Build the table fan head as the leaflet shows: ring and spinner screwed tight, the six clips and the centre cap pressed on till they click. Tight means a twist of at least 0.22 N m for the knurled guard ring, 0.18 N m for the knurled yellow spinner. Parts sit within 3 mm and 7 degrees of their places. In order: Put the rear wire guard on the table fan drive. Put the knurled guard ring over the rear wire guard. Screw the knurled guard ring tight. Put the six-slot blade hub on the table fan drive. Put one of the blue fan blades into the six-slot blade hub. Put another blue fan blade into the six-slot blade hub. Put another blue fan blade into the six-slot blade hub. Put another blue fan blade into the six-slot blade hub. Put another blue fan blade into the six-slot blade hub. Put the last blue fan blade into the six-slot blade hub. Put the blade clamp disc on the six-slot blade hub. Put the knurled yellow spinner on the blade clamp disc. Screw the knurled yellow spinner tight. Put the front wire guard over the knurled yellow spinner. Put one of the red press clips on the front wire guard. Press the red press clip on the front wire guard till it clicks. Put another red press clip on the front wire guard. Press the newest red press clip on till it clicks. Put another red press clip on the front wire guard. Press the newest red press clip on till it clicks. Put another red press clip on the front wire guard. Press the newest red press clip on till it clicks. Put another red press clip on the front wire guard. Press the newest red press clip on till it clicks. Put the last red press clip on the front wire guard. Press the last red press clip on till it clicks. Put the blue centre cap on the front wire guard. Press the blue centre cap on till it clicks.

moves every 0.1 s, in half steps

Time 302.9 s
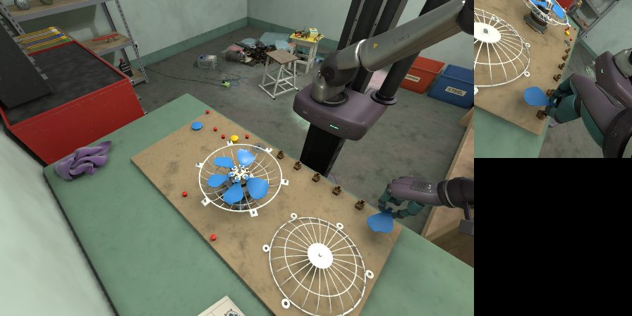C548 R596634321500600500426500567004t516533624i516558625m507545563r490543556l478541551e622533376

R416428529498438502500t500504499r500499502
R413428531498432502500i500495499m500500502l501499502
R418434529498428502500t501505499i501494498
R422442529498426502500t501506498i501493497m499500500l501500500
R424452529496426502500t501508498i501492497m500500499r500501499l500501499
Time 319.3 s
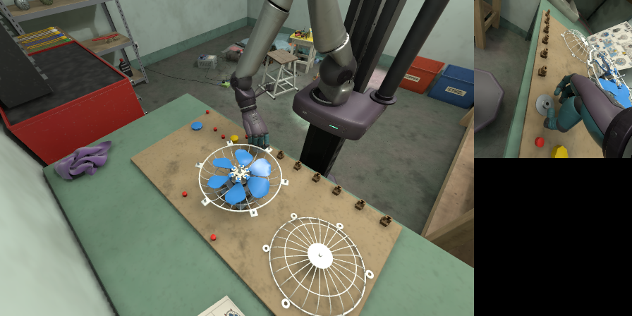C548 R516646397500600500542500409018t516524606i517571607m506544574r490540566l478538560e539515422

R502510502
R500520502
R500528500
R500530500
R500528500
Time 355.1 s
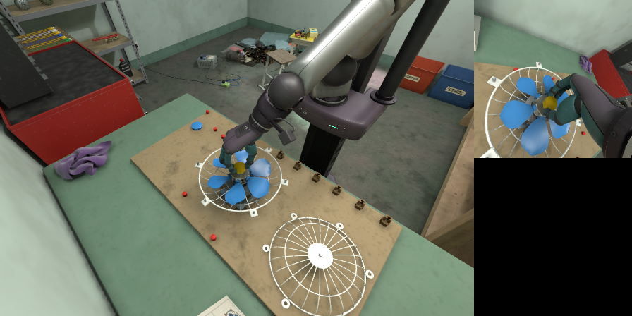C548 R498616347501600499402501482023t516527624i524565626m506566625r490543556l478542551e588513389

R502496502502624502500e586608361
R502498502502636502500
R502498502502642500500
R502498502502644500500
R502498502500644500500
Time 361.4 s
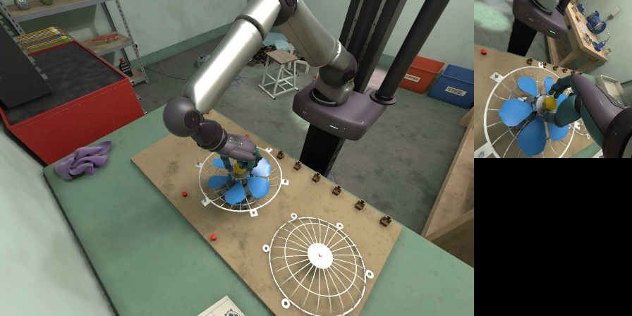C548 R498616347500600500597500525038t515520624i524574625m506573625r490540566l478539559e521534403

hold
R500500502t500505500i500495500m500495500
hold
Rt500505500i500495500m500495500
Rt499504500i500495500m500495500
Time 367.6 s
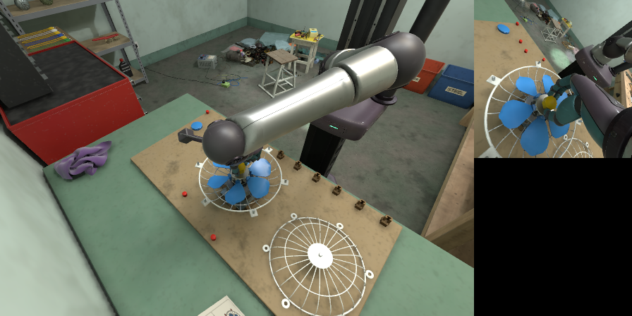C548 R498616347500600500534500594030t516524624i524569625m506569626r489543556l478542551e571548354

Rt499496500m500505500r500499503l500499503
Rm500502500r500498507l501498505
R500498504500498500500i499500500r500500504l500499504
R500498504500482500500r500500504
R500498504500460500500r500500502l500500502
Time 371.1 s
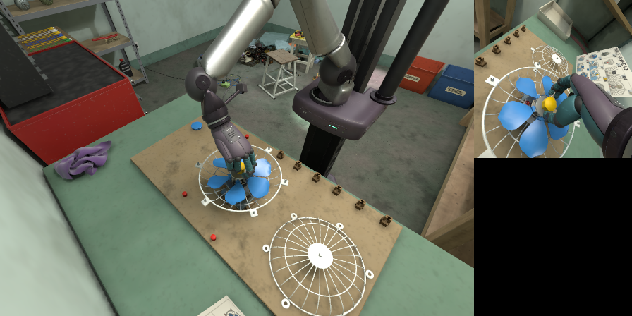C548 R498616347500600499572499431038t515520624i523573625m506574626r490540566l479540559e529522420

R500502504502408500500
R500502504504440500500
R502502502
hold
hold
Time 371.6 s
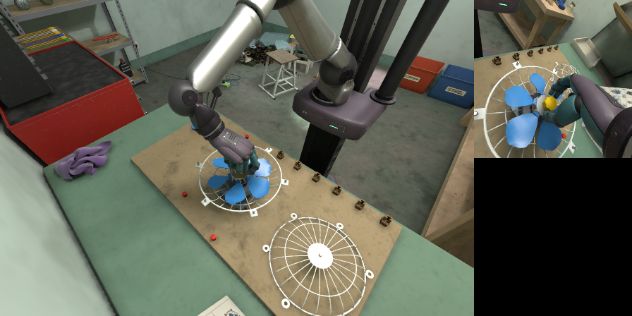C548 R498616347500600500594500467038t515520624i523573625m506574626r490540566l479540559e523528413

hold
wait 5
Rt500505500i500496500m501494499
hold
Ri500495500m500495500
Rt500504500i500495500m500496500
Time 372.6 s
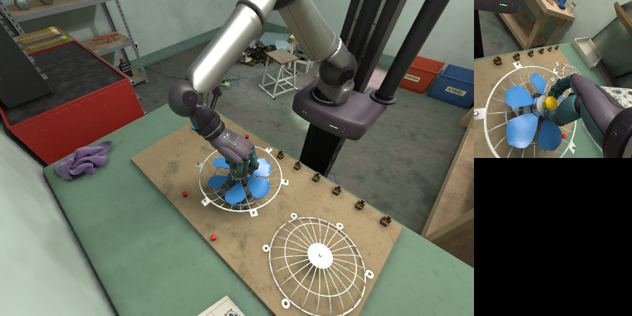C548 R498616347500600500594500467029t515525624i523569625m507568625r490540566l479540559e523528413

Rt500504500m500495500
Rt500499500i500495500m500499500
R502500502t500509498i500496499m500496498r500500499
Rt502521494i499491497m499490496r500500497l500500498
Rt503531488i498487495m499486494
Rt503530489r500500497l501500497
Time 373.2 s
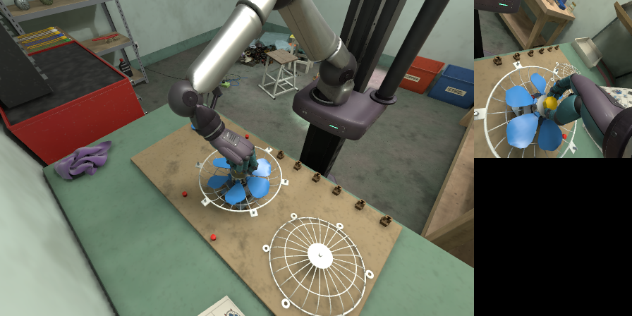C548 R498617347500600500594500467023t515528624i524565625m506566625r490540564l478540557e523528413

Rt503530489i498486496m500485494r500500497
Rl501501498
Rr500500497l500500498
Rm499485494l500500498
Rr500501497l500500498
hold
Rr500501498l500501498
hold
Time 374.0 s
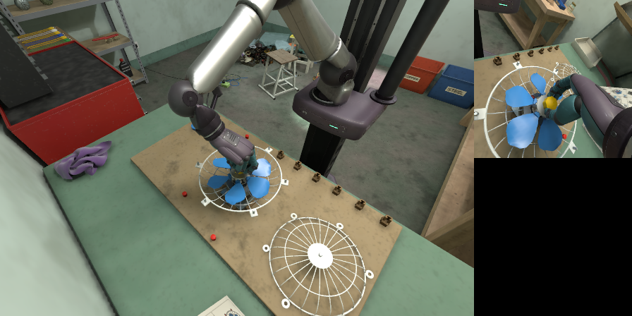C548 R498617347500600500594500467022t515527624i524564625m507565625r490541557l478541552e523528413

Rr500501498
hold
hold
Rr500502499l500501499
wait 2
R502498500500518500500
R502498500498538500500
R502498502498566500500
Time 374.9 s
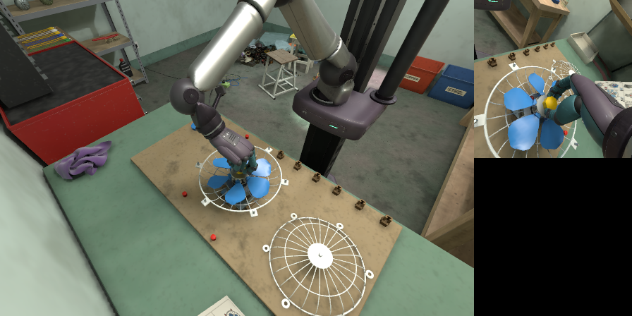C548 R498617347500600500590500456022t515527624i524564625m507565625r490543556l478542551e524527414

R502498502498586500500
R502498500500608500500
R502498500500624500500
R502498500500634500500
R502498502500638500500
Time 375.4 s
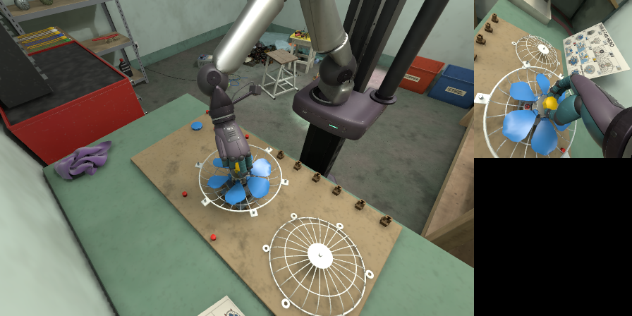C548 R498617347501600501530500405022t515527624i524564625m507565625r490543556l478542551e536516422

R502498502500638502500
R502498502500634502500
R502498502500612502500
R502498502498588502500
R502498502498570502500t505530488
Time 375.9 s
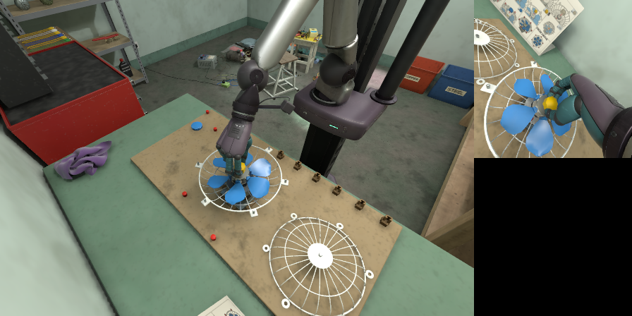C548 R498617347501600501455501411022t514527624i524564625m507566625r490543556l478542551e556507419

R502498502500562502500
R502498502500558502500e565496447
R502498502500554500500
R502498502500554500500e565504441
R502498502500552500500
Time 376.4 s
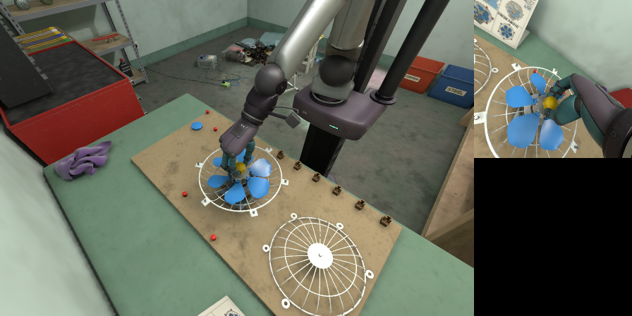C548 R498617347501600499420500440022t515528624i524564625m507566625r490543556l478542551e569506408

R502498502502552500500e567512433
R502498502502556500500e565518431
R502498502502570500500
R502498502502582502500e584540405
R502496500502580502500t505529489i497485495
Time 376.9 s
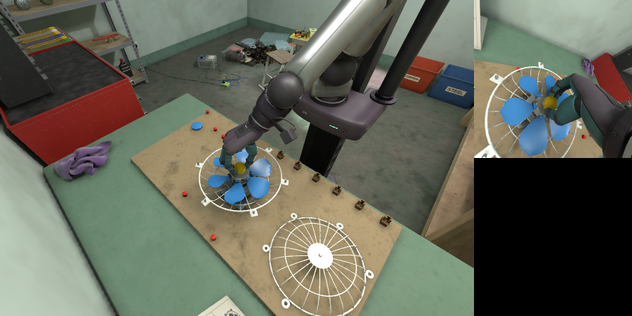C548 R498617347501600499401501483022t516528624i524565625m507566625r490543556l478542551e583510393

R502496500502568502500
R502496500502544502500
hold
R502496500502508500500
hold
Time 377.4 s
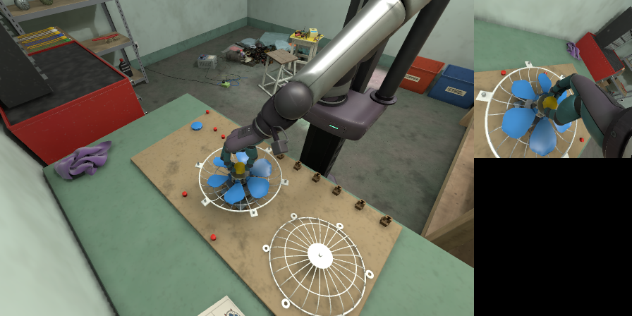C548 R498617347500600500400500509022t516528624i524565625m507566625r490543556l478542551e591516384

hold
hold
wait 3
R502496502500516500500
R502496502500532500500
R502496500502550500500
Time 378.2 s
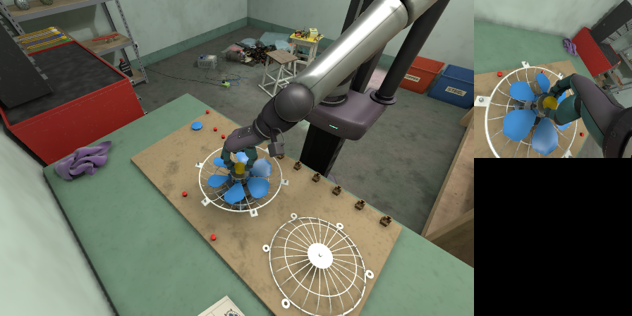C548 R498617347500600499401500516022t517528624i524565625m507566625r490543556l478542551e592517382

R502498500502562500500t503529489
R502498500502568500500
R502496500500570500500
R502496502500564498500
R502496502500556498500
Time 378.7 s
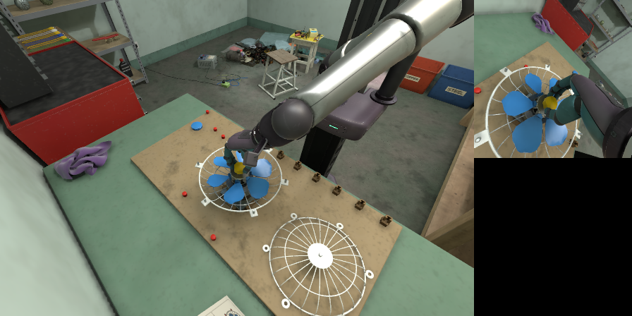C548 R498617347500600500421500561022t516528624i524565626m507566625r490543556l478542551e594527370

R502496502500538498500
hold
hold
hold
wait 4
R502496502500516500500
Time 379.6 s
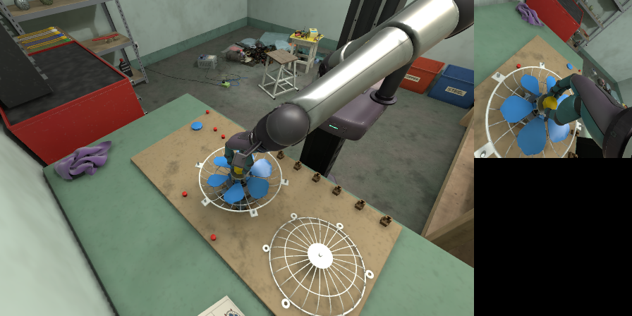C548 R498617347500600500429500571022t515528624i524565625m507566625r490543556l478542551e593530367

R502496502500534500500
R502498502500552500500
R502498502500562498500
R502496502500568498500
R502496502500570498500
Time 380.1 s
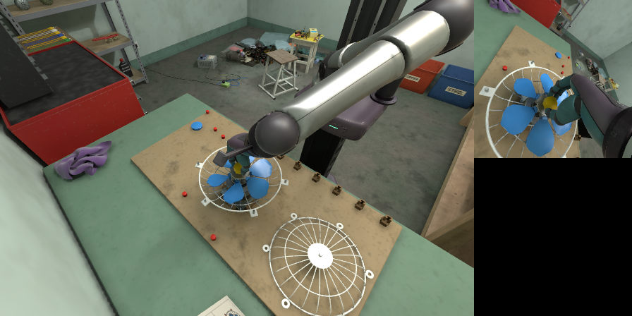C548 R498617347499600500452500588022t514528624i524565625m507567625r490543556l478542551e588536361

R504496502500566498500
R504498502500556498500
R504496504500538498500
Rt509528489i497485494m499483493
hold
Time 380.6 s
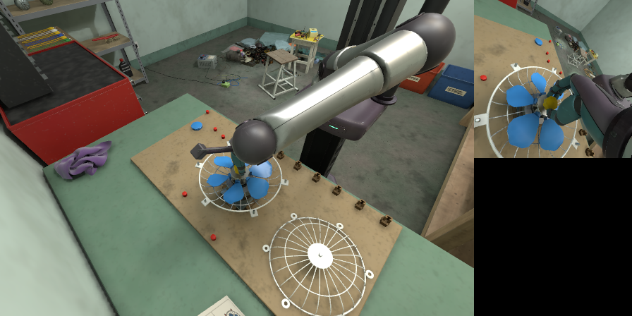C548 R498617347500600500489500599022t511529623i525565625m507567625r490543556l478542551e581542356

Rt512528489
R504496502
hold
hold
Rt512529489i496484494
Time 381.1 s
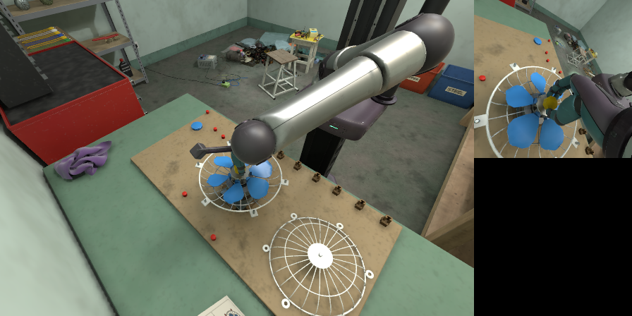C548 R498617347500600500490500600022t512529624i525565625m507566625r490543556l478542551e581542356

R504496502500502500500
hold
Rt513529489
hold
hold
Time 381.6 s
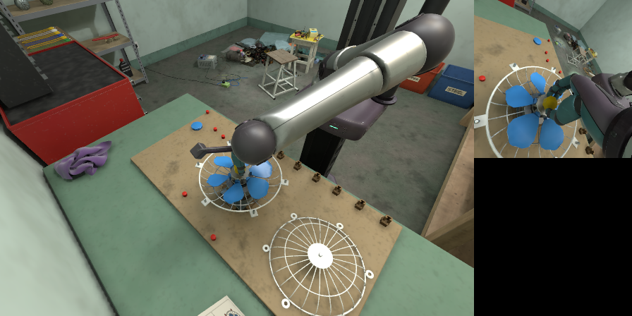C548 R498617347500600500491500600022t513529624i525565625m507566625r490543556l478542551e581542356

R502496502500514498500
R502496502500526498500
R500496504500542500500t513529489i495483494
R500496504498548500500
R500496504498550500500
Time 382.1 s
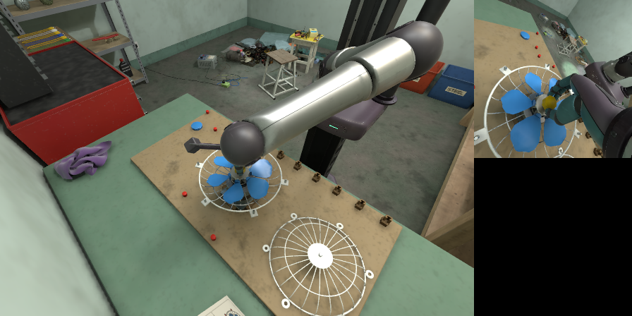C548 R499617347500600500509500600021t513528624i523566625m507564625r490543556l478542551e577545355

R498496502500544500500
R498496502500530500500t514530488m499486494
hold
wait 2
Rt516530488
hold
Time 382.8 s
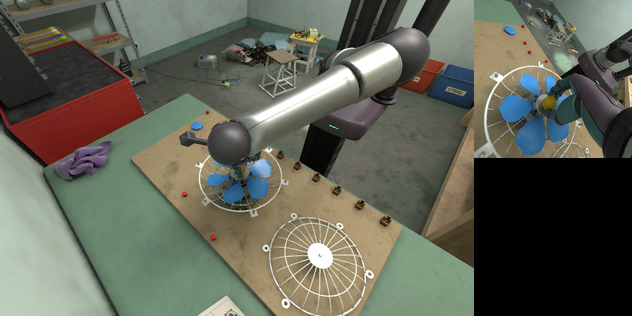C548 R499617347500600501528500596021t513529624i523565625m507564625r490543556l478542551e572547354

hold
Rt509516495i499491497m499493497
Rt499500500i500499500m500499500
Rt500498500i500502500m500502500
Rt501496500i499504500m500504500
Rt503492500i499508500m500508500r500499502l500499501
Rt503493500i500508500m500508500r500496504l501497503
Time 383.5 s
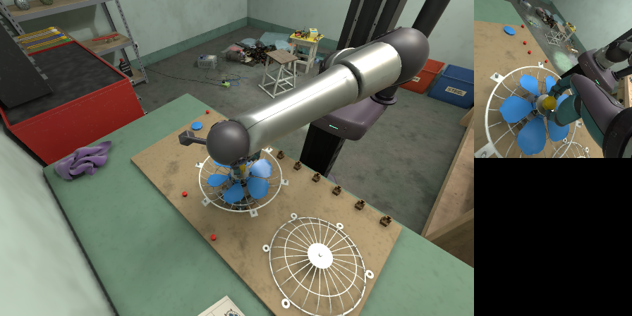C548 R498616347500600500528500596029t512525624i523569625m507568625r490543556l478542551e572547354

R500500504t502496500i501503500m500504500r500499505l500499504
Rr500499503l501499503
Rt501501500r499501505l501499506
hold
hold
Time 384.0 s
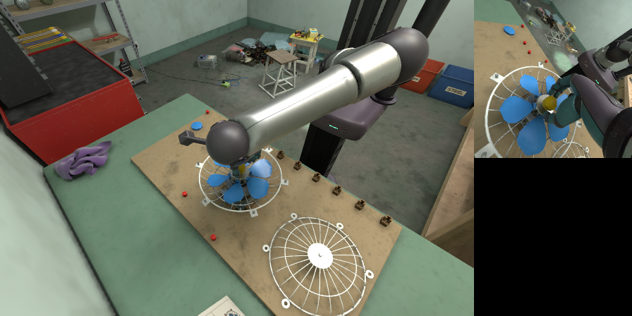C548 R498616347500600500529500596039t515520624i524574625m507574625r490541563l479539557e572547354

Rr500500502
R500492504
R500478504r500499501
R500466502
R500462502
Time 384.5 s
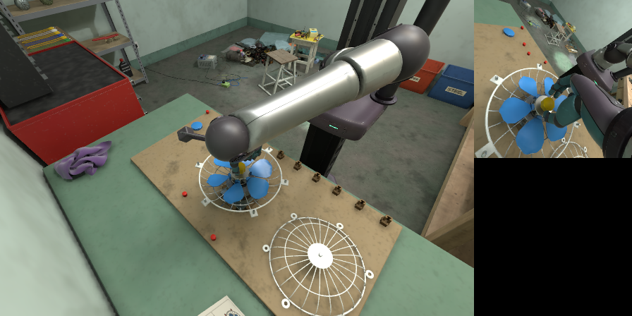C548 R498613347500600500529500596038t515520624i524574625m507574625r490541566l479539559e572546355

R500468502
R500480504
hold
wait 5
R498498504
hold
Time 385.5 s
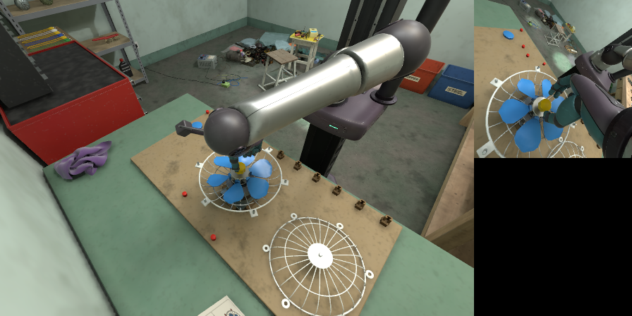C548 R498610347500600500529500596038t515520624i524574625m507574625r490540566l479539559e572544356

hold
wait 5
Rt500499501i500501501m500499500
Rt500492502i499509502m499491496
Rt500481501i496521501m498478479
Rt500474499i493525498m499472461
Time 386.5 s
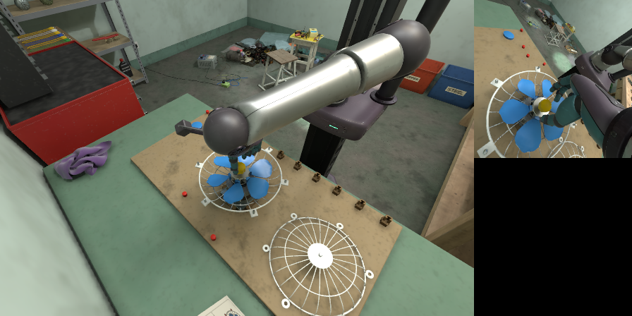C548 R498610347500600500529500596046t515512626i523584627m505562618r490540566l479539559e572544356

Rt500476497i493521496m501481457
Ri495512497
hold
Rm500500497
Rt500499500
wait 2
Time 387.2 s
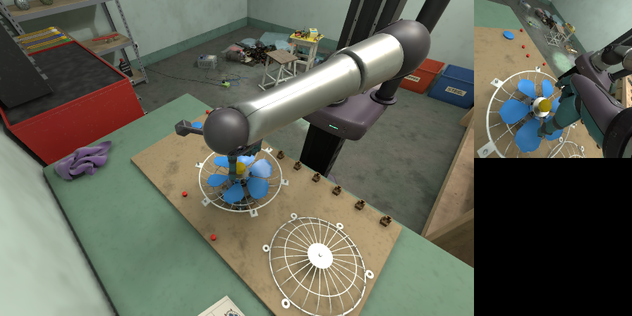C548 R498610347500600500529500596072t515488623i515606624m506543575r490540566l479539559e572544356

R514498488
R528496472500496500500
R551496447500488500500
R569494427500480500500
R585494409500472500500e560508491
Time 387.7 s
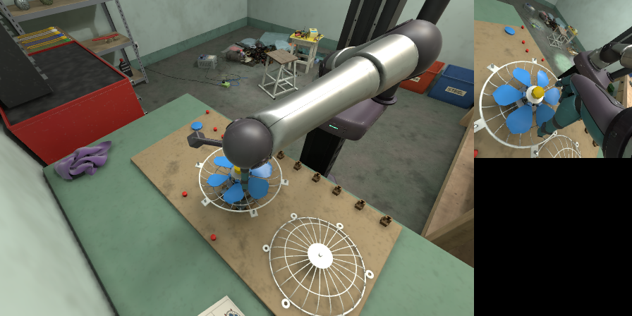C548 R506609338500600500522500598072t515488623i515606624m506543575r490540566l479539559e576544355

R596494400498466500500e564512491
R600498396498462498500
R602502396500458498500
R600516398500456500500
R596534400500454500500
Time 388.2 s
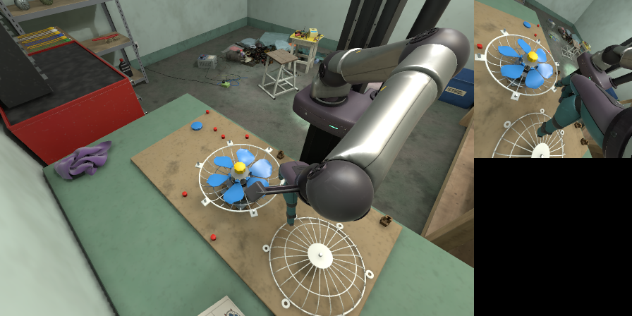C548 R527610316500600501493499600072t515488623i515606624m506543575r490540566l479539559e589547354

R587558407498454500500
R579578415498456498500
R567590429498464498500
R557590441498472500500
R547578455498478500500
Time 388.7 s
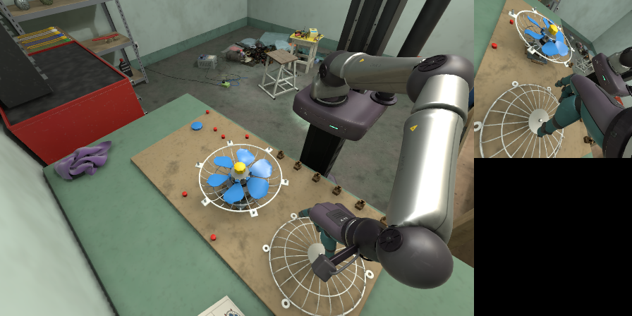C548 R542627299500600500467500594072t515488623i515606624m506543575r490540566l479539559e596557350

R537564465498484500500
R526546474
R518532482500496500500
R510518490
hold
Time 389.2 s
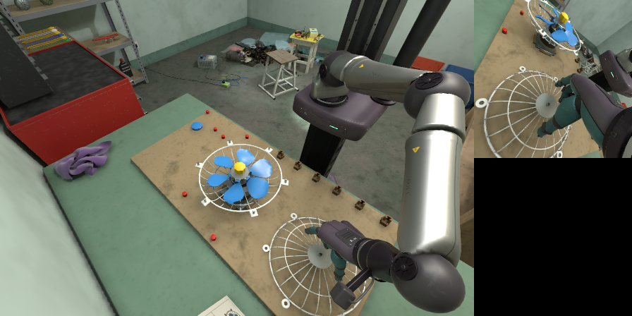C548 R547636294500600500461500592072t515488623i515606624m506543575r490540566l479539559e597564347

hold
hold
R500498504
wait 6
R500506502
R500512502
R500520504
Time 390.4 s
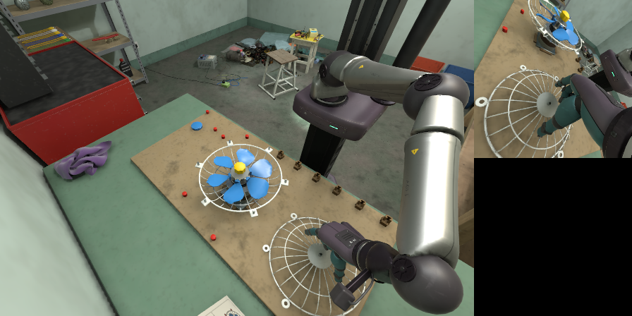C548 R547637294500600500461500592072t515488623i515606624m506543575r490540566l479539559e597565347

R500520504498500500500
R500520504
R500516502
R500512502
hold
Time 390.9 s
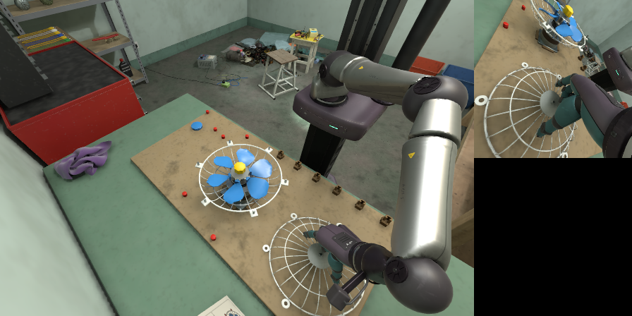C548 R547641294500600499461501592073t516487623i515606624m506543575r490540566l479539559e598566347

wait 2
R500500504
Rt499507502i500493502
Rt499511503i500489503m500500499
Rt499515504i500486504m500500497r500500497l500500498
Rt499517503i500486503l501500497
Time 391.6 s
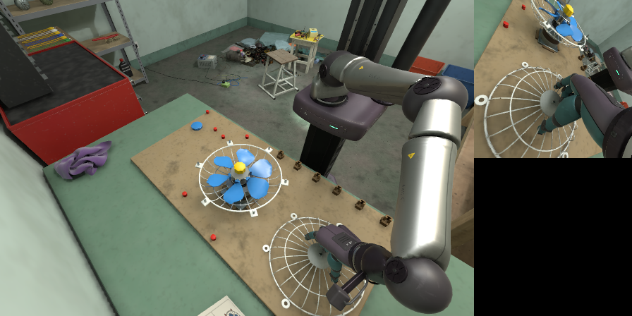C548 R547641294500600499461501592065t516491624i515599626m506543574r490540565l479539559e598566347

Rm500500497r500500497
Rm500500497r500500497l501501497
Rm500500497
Rm500500497r500500497l500500498
Rm500500497r500501497l500500498
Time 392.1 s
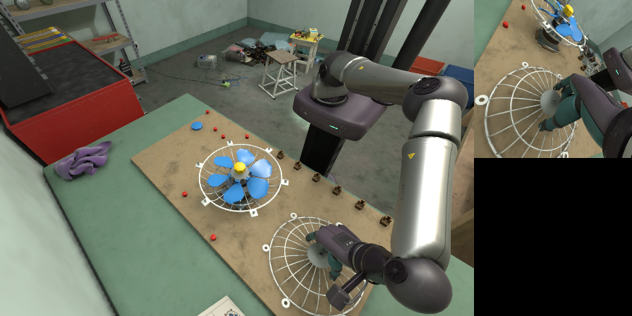C548 R547641294500600500462500592057t515497625i515594627m506543568r490540560l479539554e598566347

hold
Rm500500497r500501497l500501498
R500494502
R500488502m500500497r500501498
R500480504m500501498l500501499
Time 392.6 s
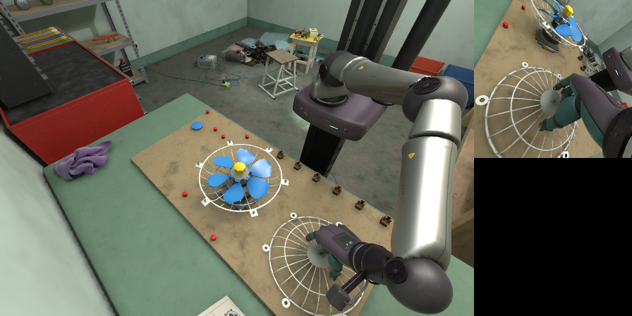C548 R547640294500600500462500592056t515497625i515594627m506544564r490542557l478540552e597566347

R500474504
R498462506e504490502
R496450508
R490424514
R486396518
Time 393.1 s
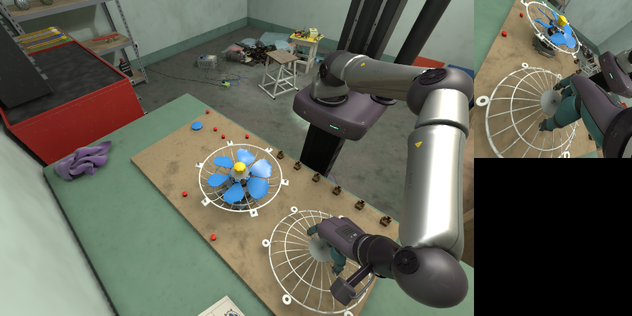C548 R546631295500600500461500592057t515498625i515594627m506544563r490542556l478541551e598562348

R480374526
R473364532
R461376547
R447396563
R429430583500502500500
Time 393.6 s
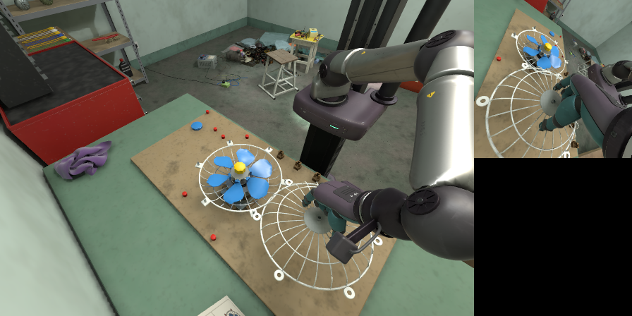C548 R538606304500600499461501592057t515498625i515594627m506544563r490542556l478541551e597548354

R414458599
R404482610e496456528
R400492614
R402500616
R402504614
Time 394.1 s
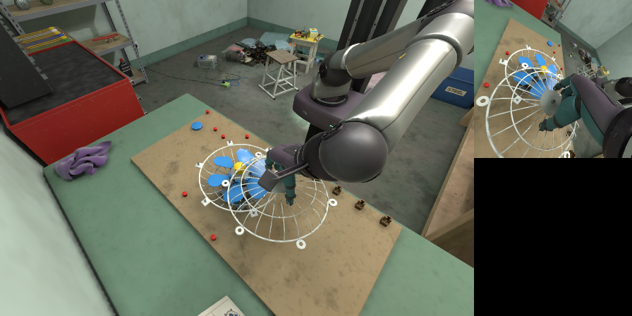C548 R518603325501600499462501593057t515498625i515594627m506544563r490542556l478541551e596538361

R406512611
R412516601
R427518587502502500500
R439516571
R455514555
